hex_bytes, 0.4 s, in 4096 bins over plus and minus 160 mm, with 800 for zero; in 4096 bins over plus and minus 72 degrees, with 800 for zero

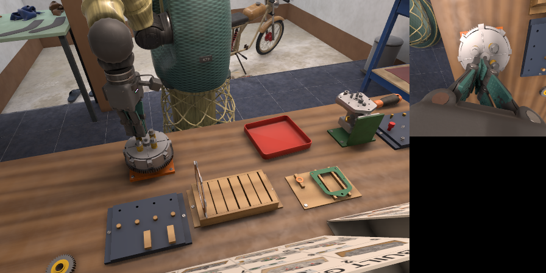R -196 417 525, 1 100 0, -18 0 -98, 1. Base. Camera 529, -3 65 76, 100 4 0

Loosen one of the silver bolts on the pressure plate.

8047F77F7803801790FFF800800800
